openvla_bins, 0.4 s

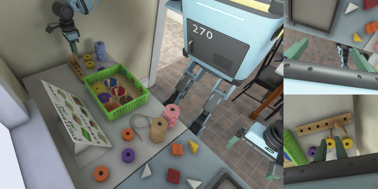R -371 -241 878, -6 67 74, -60 -62 51, 22. L 316 192 471, -6 66 75, -68 -57 46, 110. Base. Camera 1327, 6 -66 -75

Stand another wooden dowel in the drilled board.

126 133 135 128 128 128 50 128 128 128 128 128 128 255 128 128 128
